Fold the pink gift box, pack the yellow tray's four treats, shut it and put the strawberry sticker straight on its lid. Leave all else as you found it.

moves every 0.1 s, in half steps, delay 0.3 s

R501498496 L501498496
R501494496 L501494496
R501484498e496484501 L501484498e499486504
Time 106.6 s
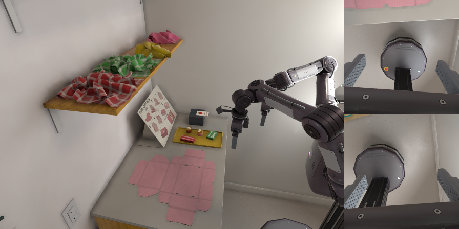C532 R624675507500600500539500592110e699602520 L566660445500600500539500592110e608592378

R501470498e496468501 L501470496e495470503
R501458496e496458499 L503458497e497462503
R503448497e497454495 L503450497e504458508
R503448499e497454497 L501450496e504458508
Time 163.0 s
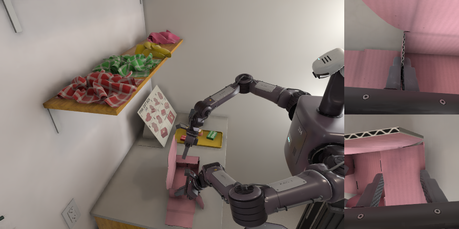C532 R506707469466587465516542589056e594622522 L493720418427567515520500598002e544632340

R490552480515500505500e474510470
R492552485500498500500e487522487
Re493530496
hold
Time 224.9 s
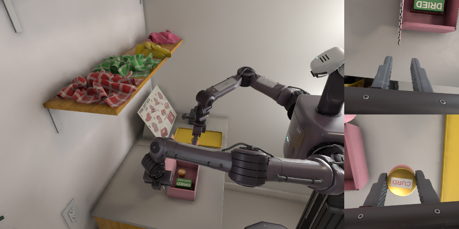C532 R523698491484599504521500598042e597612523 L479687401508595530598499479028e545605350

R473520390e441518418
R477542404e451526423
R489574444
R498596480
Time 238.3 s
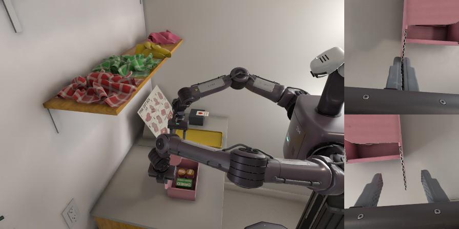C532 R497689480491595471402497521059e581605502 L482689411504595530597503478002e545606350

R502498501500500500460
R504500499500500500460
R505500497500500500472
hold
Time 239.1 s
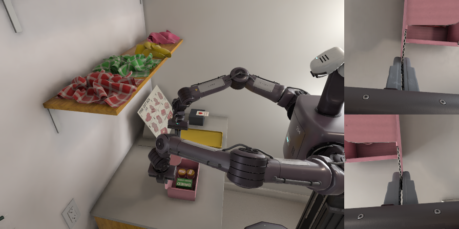C532 R497689480491595471402497522002e581605502 L482689411504595530597503478002e545606350

R516500497499522504500 L516500497501478503500
R526502492499542508500 L525502495504458506500
R536506486498560512500 L537506497507440511500
R540508479495576515500e559524572 L544508500512424514500e517524415
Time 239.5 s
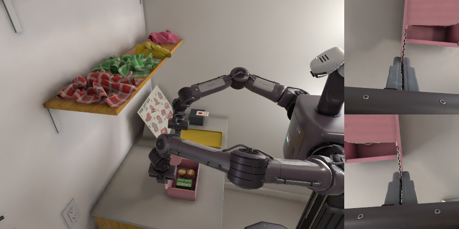C532 R498689480489595471403497525002e582605503 L482689411502595531598504481002e545606350

R538510473492588518500e550526554 L546510507517412514500e515528435
R536512467487594519500e528526530 L546512513522406511500e506526468
R529512463483594520500e502524507 L542512520524406510500e496522501
R523512463483592520500e477522486 L537512523526408511500e483522532
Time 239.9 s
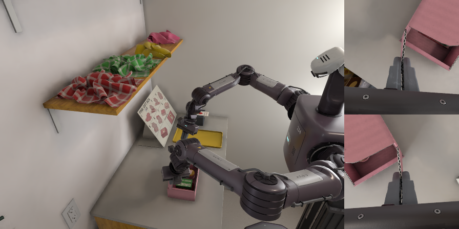C532 R505690477466592481429488569002e594608519 L490690411477592531594513532002e548609331

R514512464481586519500e457522469 L528512524527414509500e478520554
R509512467479576518500e450520459 L522512524527424509500e476518566
R509512473483558520500e461518464 L519512519523442512500
R513514481490538524500e474524477 L517514512520462517500e489544534
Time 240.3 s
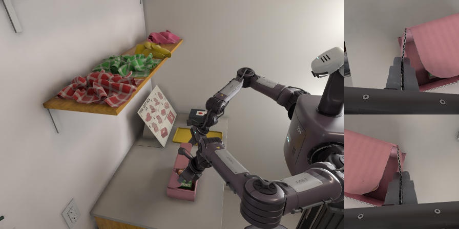C532 R511692469445583504494492600002e596613522 L499692415449584520548508588002e548614329

R516520489497518528500e492542498 L518518502515482526500e494562504
R519524494505502531500e511558516 L518522495508498532500e502564486
R518526497511494531500e522556524 L516524495505506535500e508556475
R518528497511492531500e522534522 L516526495503508535500e509532473
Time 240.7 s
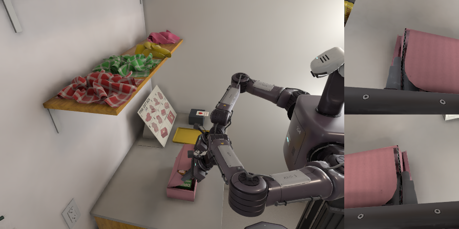C532 R512695464435573519533505594002e588617515 L502695419433574511511495599002e544620341

R517522499509494524500e515506513 L513520494501506528500e505504485
R510510501505496510500e504494506 Le501494496
L501498498501500503500
hold
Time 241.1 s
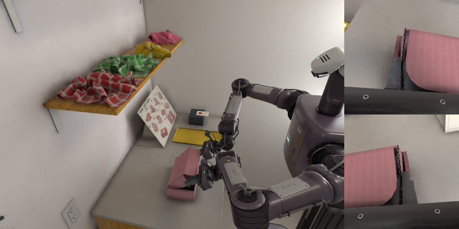C532 R516701464418553521528505596002e591627519 L506701418417553516516495599002e545631336

hold
hold
hold
R503498499500500500500
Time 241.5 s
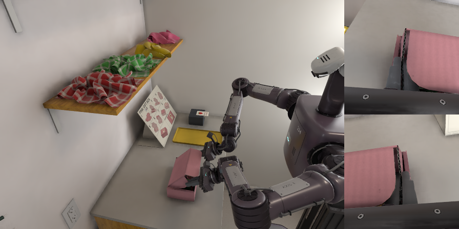C532 R516701464416551521527504596002e592627520 L506702418416551517517496598002e545630335

hold
L503498499
hold
R503498499500500500500
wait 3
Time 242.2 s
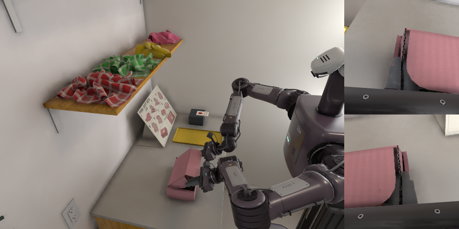C532 R516701464417551521526503596002e592627520 L506702418416551517517495598002e546630335

hold
R503498499500500500540
R503498499500500500540
R503498499500500500540
R503498499499500502540
R503498499499500502540
R503498499500500500527
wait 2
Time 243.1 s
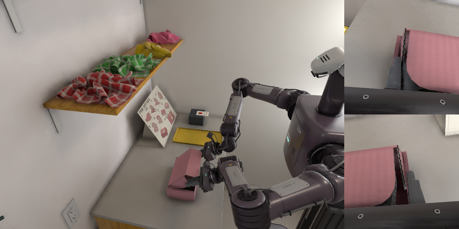C532 R516701464416551521526503596023e592627520 L506702418416551517517495598002e546630335

hold
hold
R515494499
R539490496503496499500e523512520
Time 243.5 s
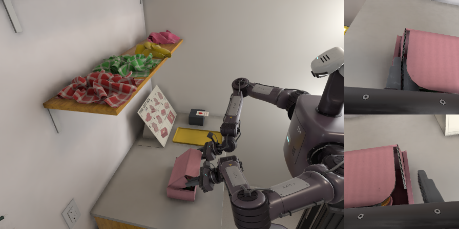C532 R516701464416551521526503596049e592627520 L506702418416551517517495598002e546630335

R555486512505492497500
R556484548504494499500e547438536
R540478565509488492500e571432546
R519470563516474476500e598468555
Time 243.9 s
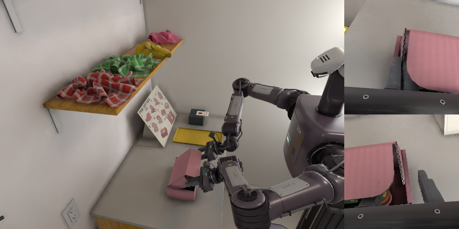C532 R520700463416551520525502597050e595628522 L506702417416551517517495598002e546630335

R503462541525460462500e576484537
R496456513531452451500e518460502
R490452497535446444500
R489448490541442440500
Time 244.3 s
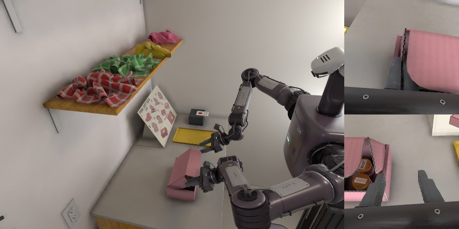C532 R528696475419557515513493599050e611618533 L506702417416551517517495598002e546630335

R487448481539438439500
R481458460531434443500e415430418
R476474438524432447500e407438398
R470492417515434454500e406466389
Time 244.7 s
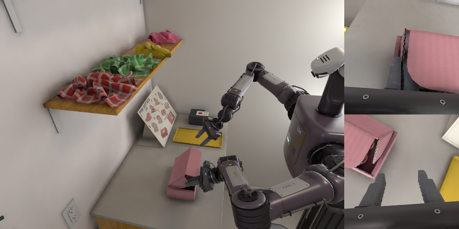C532 R527686477444583505465471589050e610606530 L506702418416551517517496598002e546631335

R470506406507438460500e412490383
R472516407503444465500e420504377
R473524414500454473500e434516380
R483534429500476487500
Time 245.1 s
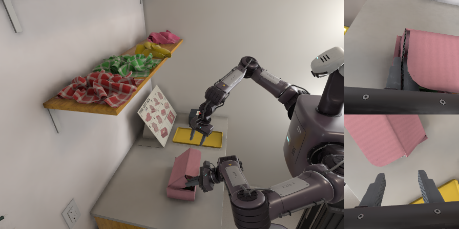C532 R521680465479598502417481553050e591594509 L506702418416551516517496598002e546631335

R491534451501492498500
R498518480 L504498501500500500500
R503504499
hold
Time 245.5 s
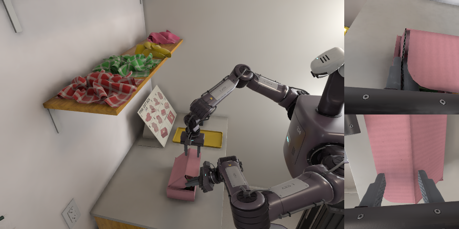C532 R515685446499600500403499522050e578597486 L506702417416551517517496598002e546631335

L503496503
hold
L503496503500500500514
hold
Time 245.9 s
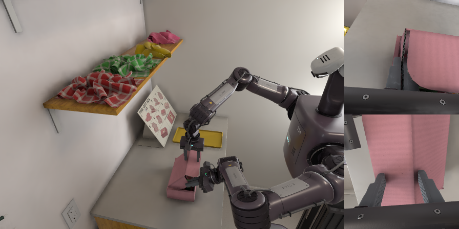C532 R515688443499600501402498521050e576598483 L506702417416551517517496598002e546631335

hold
hold
hold
hold
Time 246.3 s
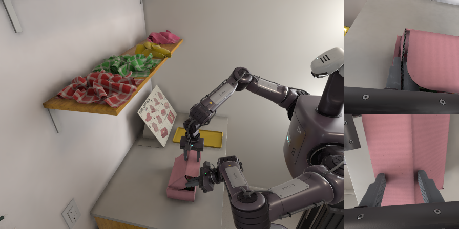C532 R515688443498600501402498522050e576598483 L506702417416551516517496599002e546631335

L511496499
L529492495497504501500
R504500501 L545488483495508503500e513514466
L547486465493506502500e521512450
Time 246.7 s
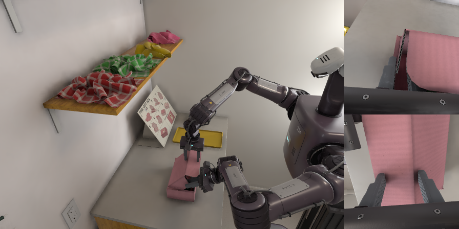C532 R515688443498600501402498522050e576598483 L506702417416551516517496599016e546631335

L536490453494504498500e522490444
L511496453502504488500e523452442
L483504463508504475500
L458514488513506460500
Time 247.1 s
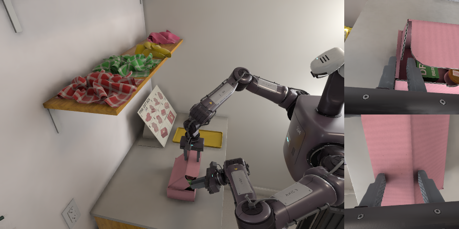C532 R515688443499600500402499522050e576598483 L513700413416551518521499598016e549634327

L446524510515506448500
L453530522514506450500e496496507
L468536527513504460500e486498523
L488538523507502479500e486510525
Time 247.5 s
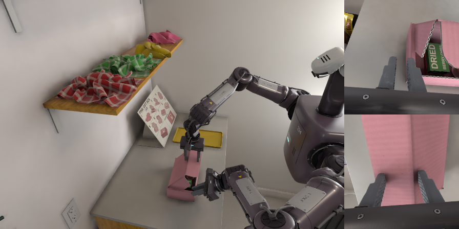C532 R515688443498600501402498522050e576598483 L512700405424561523523492597016e555626315

L504536514
L508520507
hold
hold
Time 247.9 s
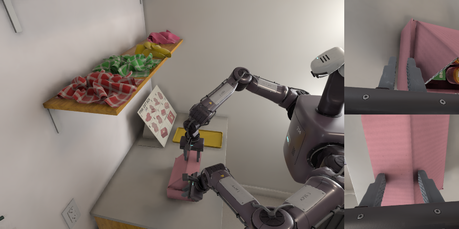C532 R514688443499600501402499522050e576598483 L502708410448579533521475594016e553626318

R506512500503500516500 L506512500
R509522499508500532500
R509526499508500539500
R502528501508500539500
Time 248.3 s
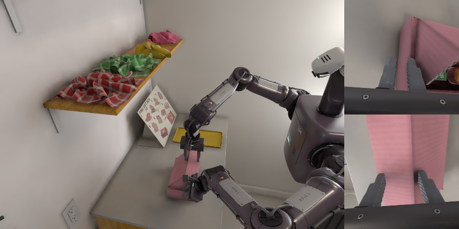C532 R515688443498600501402498522050e576598483 L502710411448579534521474594016e553627318

R495528503506500527500
R491526503502500513500
R485526506 L506512502497502497500
R485528506499500497500
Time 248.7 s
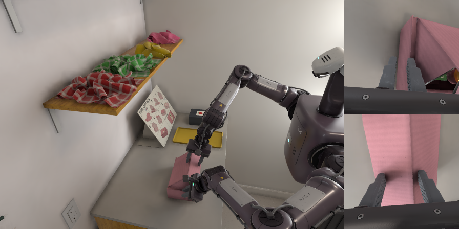C532 R516693442471596507407471521050e579598491 L502710411448579534521473594016e553627318

R492526506
R501522504500500500500
R503520503
R505518504499500497500e494508492 L506512500
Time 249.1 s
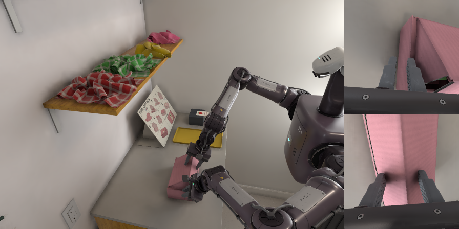C532 R513699443466594507408466520050e577602491 L502710411449579534521473594016e553627318

R506518502498500493500
R508516502
R506512502
hold
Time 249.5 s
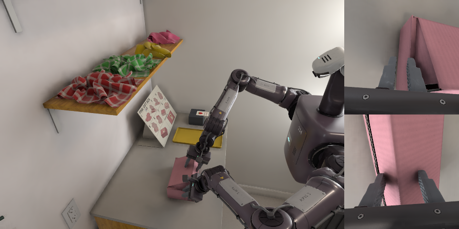C532 R514702443466594507408465520051e577603491 L502710411449579534521473594016e553627318

hold
R506504502498500493522
R512508502497500489500
R519514500497500484500
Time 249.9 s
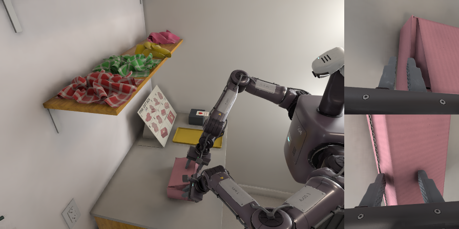C532 R514704443468595507408467520050e576604490 L502710411449579534521473594016e553627318

R522516497497500482500
R518516497497500484500
R515520499497500484500
R513520500496500486500
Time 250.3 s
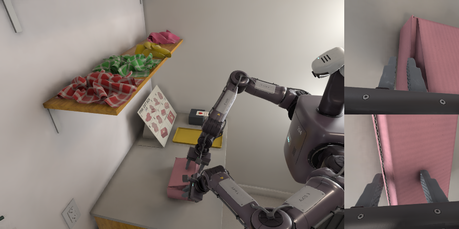C532 R516706442475597505406474521064e576605490 L502710411449579534521473594016e553627318

R508518501497500489500
R506518502498500493500
R506518502
R504516501
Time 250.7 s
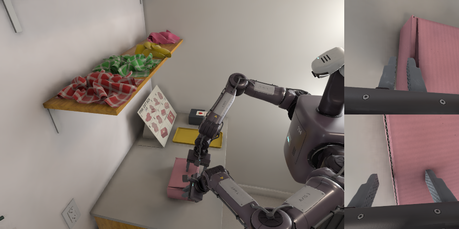C532 R518709442483599504404483521072e575608489 L502710411449579534521473594016e553627318

R504512501
R504512501
hold
hold
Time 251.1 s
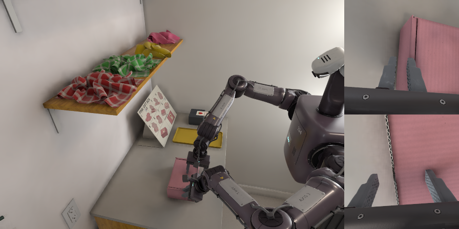C532 R519712442486599503403486522072e574610488 L502710411449579534521473594016e553627318

R503478503499500496470 L506478500
R503442503e509464499 L506442500
R502416501 L501416503
R506420500 L506420500e500466500
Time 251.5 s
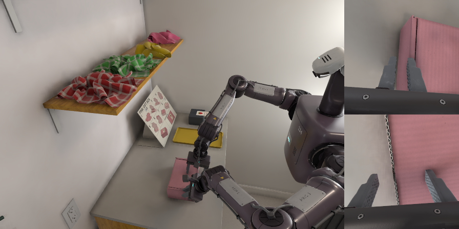C532 R519712442486599503403486522072e574610488 L503710411449579534521474594016e553627318

R506452500 L506450500e496476505
R502484501
hold
hold
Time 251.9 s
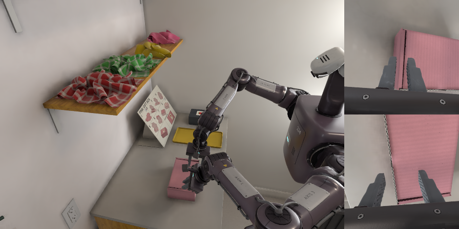C532 R519696442487599503403487522044e577601489 L503694411449580533521474594016e554621317

hold
hold
hold
hold
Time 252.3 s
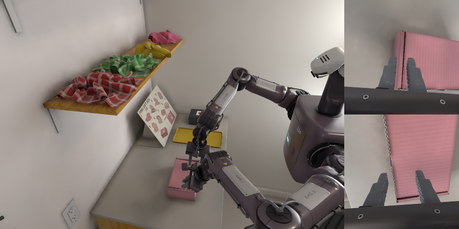C532 R518696442488599503403487522042e577600489 L502694411450580533521474594016e554620317

hold
hold
hold
R503500503 L503498505
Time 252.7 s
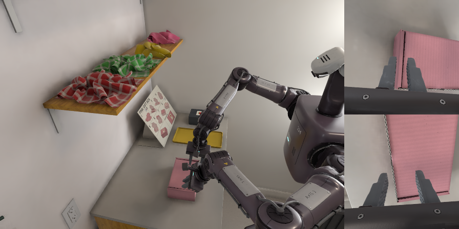C532 R519696442487599503403487522042e577600489 L503694411450580533521474594016e554620317

hold
hold
L501498503
hold
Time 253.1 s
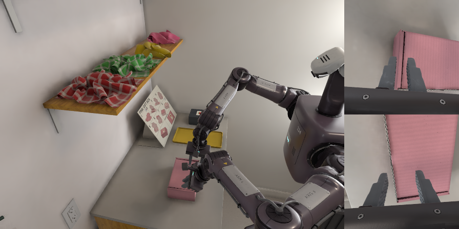C532 R519696442488599503403487522042e577600489 L502694411450580533521474594016e554620317

hold
B503500500
B510500500
B518500500
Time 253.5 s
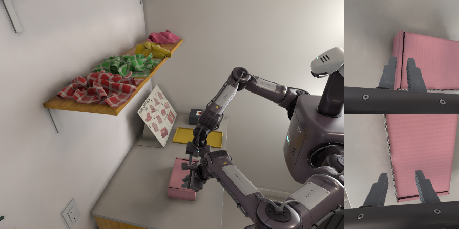C532 R519696442488599503403487522042e577600489 L502694412450580533521474594016e553620318

B520500500
B514500500
R504498501
hold
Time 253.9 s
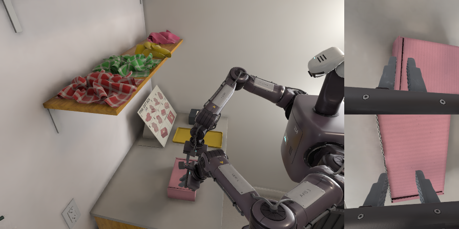C532 R514696443487599503403487522042e573600490 L498694413449580533521474594016e549620319

R515490499
hold
hold
hold
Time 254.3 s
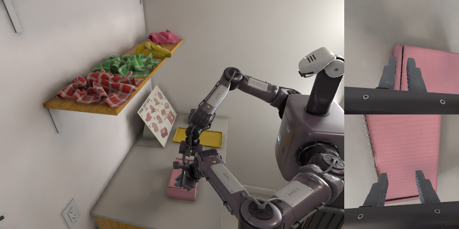C532 R511696444487599503403487522042e570600491 L495694413450580533521474594016e546620319

hold
hold
hold
hold
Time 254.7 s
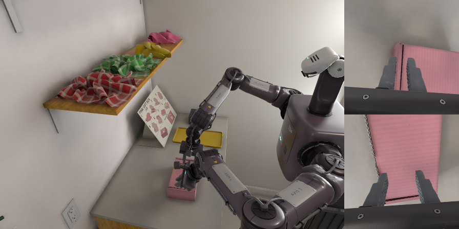C532 R511696444488599503403487522042e570601491 L495694413450580533521474594016e546620319

R519496538506478502500 L497488497490532505540
R536492577512456502500 L487478494482562511540
R549488596514444502500 L486472491479572514540
R553488603516438503500e559466570 L490472492479574514540e508478490
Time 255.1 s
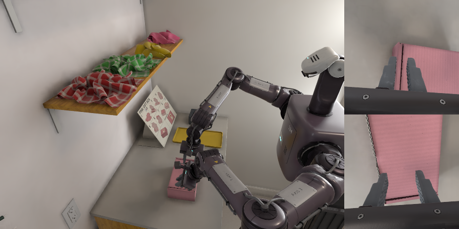C532 R512696444487599503403487519042e570600491 L495694413451580534525476594016e546620319

R553488608516436503500e566466568 L490474491479574514540e502474501
R554488606516436503500e572486576 L489474488479572514540e497476510
R553488603516436503500e580520591 L489476488479572514537e494474519
R552488605516436501500e591542595 L489476488479574514500
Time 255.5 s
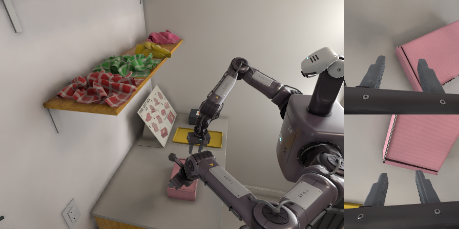C532 R522694466482598508405485474042e580594506 L492688411465582545573494568056e549616315

R551488607518434502500e602552588 L490474486477572513500
R553488608518434504500e612554574 L490474486479572514500
R554488606518436502500e616548557 L489474484479572514500
R552486605520436502500e617560542 L489476484479568514500
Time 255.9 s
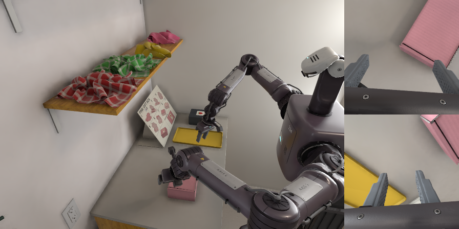C532 R532691490475596509430489430042e599596526 L489683408482587546598511518100e549610317

R548488606523434501500 L495486490487542508500
R542488610527434500500 L499494496
R538488609534434500500
R536488610535434501500
